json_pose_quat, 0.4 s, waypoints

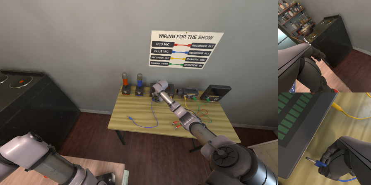R 501 -553 47, 55 33 -77, -66 -39 -64, 9, tips 15 35 124, 21 59 126, 5 60 125, -12 43 56, -28 40 51. L 586 204 310, 9 -4 -100, -93 -36 -7, 96, tips 15 12 123, 26 -105 124, 5 -106 125, -16 -106 122, -40 -102 103. Base. Head -46 49. Camera 215 -56 780, 46 -47 -75, -72 -70 0
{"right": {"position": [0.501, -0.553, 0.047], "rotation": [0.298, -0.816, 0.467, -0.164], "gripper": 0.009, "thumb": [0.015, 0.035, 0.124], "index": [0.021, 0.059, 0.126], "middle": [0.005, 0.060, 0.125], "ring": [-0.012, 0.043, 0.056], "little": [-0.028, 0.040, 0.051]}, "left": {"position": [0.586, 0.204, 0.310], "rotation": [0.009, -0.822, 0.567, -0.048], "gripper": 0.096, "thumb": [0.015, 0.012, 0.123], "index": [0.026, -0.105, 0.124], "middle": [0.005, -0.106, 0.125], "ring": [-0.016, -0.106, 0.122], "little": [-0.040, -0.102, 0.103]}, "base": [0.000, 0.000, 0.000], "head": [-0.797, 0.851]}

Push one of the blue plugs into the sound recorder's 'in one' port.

{"right": {"position": [0.511, -0.566, 0.046], "rotation": [0.297, -0.818, 0.463, -0.164], "gripper": 0.000, "thumb": [0.019, 0.056, 0.117], "index": [0.020, 0.046, 0.121], "middle": [0.005, 0.052, 0.121], "little": [-0.027, 0.039, 0.052]}, "left": {"rotation": [0.008, -0.822, 0.567, -0.048]}}
